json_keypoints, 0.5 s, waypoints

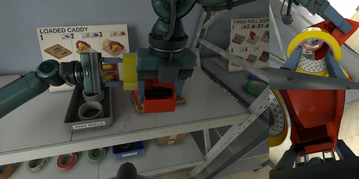R 338 -75 194, -1 0 -100, 1 -100 0, 75. L 424 4 219, 0 -100 -1, -42 1 -91, 53. Base. Head -3 40. Camera 114 -4 411, 76 -4 -64, -5 -100 0
{"right": {"points": [339.3, -75.2, 313.9, 337.7, -27.5, 193.9, 338.6, -122.9, 193.8]}, "left": {"points": [423.3, 123.8, 219.8, 408.2, 4.0, 185.5, 439.1, 3.6, 252.2]}, "base": [0.0, 0.0, 0.000], "head": [-0.051, 0.700]}

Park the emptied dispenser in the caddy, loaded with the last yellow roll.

{"right": {"points": [339.0, -75.2, 314.3, 337.6, -35.2, 194.3, 338.4, -115.1, 194.2]}, "left": {"points": [420.0, 85.6, 222.4, 404.1, -35.2, 187.5, 438.7, -33.4, 261.7]}, "base": [-0.1, -0.1, 0.000], "head": [-0.049, 0.699]}
